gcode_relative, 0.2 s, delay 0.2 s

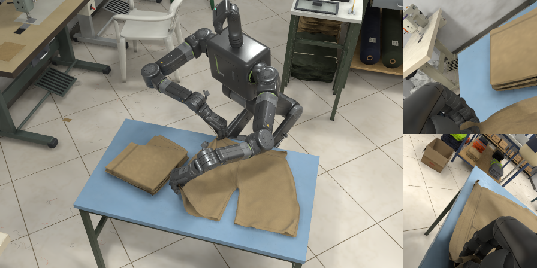R 290 146 63, -3 5 -100, -49 87 5, 0, tips 13 47 121, 23 56 125, 2 58 125, -13 52 121, -28 53 110. L 671 319 137, 3 -4 -100, -69 72 -5, 0, tips 18 -45 122, 22 -58 126, 5 -54 124, -12 -49 122, -28 -51 109. Base. Camera 1363 1259 1565, -47 -54 -70, -75 66 -1

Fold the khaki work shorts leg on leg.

T1 G91 G1 X-1.5 Y2.4 Z7.6 A-0.8 B-0.1 C0.0 S0.0
T2 G91 G1 X-7.1 Y11.2 Z18.0 A-1.0 B-0.9 C0.2 S0.0
